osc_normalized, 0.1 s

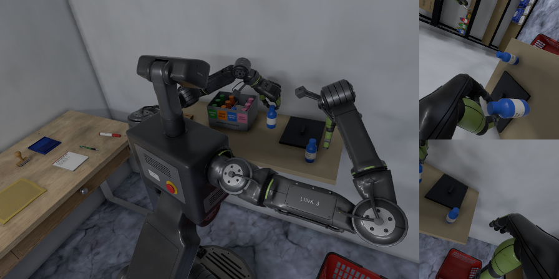R 364 -339 263, 1 0 -100, 100 0 1, 96, tips 15 -12 123, 21 106 124, 4 106 125, -13 107 122, -28 104 102. L 524 -27 188, 42 5 -91, -12 99 0, 10, tips 15 -28 124, 16 -63 125, 6 -44 66, -10 -40 58, -21 -40 53. Base. Camera -358 -537 797, 55 58 -60, 66 -74 -10

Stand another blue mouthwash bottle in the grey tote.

[0.000, 0.000, 0.000, 0.000, 0.000, 0.000, -1.00, 0.000, 0.000, 0.000, 0.000, 0.000, 0.000, 0.000, 0.000, 0.000, 0.000, 0.000, 0.000, 0.000, 0.000, 0.000, 0.064, 0.146, 0.053, -0.004, 0.005, 0.022, 1.00, 0.000, 0.000, 0.000, 0.000, 0.000, 0.000, 0.000, -0.006, -0.005, 0.000, -0.006, -0.011, -0.001, -0.003, -0.007, 0.000, 0.000, 0.000]
